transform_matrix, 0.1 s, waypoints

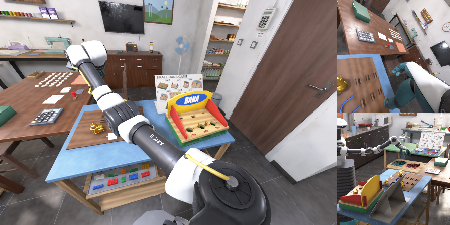R 739 -337 1087, 4 -19 -98, 100 -3 5, 76, tips 15 1 124, 24 92 125, 6 93 125, -10 40 66, -21 38 59. Base. Head -53 35. Camera 92 -74 1387, 43 -66 -62, -80 -60 8
matrix: 0.040 0.998 0.043 0.739 0.980 -0.031 -0.195 -0.337 -0.193 0.050 -0.980 1.087; gripper: 0.076; thumb: 0.015 0.001 0.124; index: 0.024 0.092 0.125; middle: 0.006 0.093 0.125; ring: -0.010 0.040 0.066; little: -0.021 0.038 0.059
base: 0.000 0.000 0.000
head: -0.933 0.610

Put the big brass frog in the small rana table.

matrix: 0.027 0.999 0.041 0.739 0.981 -0.018 -0.192 -0.338 -0.191 0.046 -0.981 1.086; thumb: 0.015 0.002 0.125; middle: 0.006 0.093 0.126; ring: -0.010 0.041 0.065; little: -0.021 0.038 0.058
base: 0.000 0.000 0.119
head: -0.924 0.608
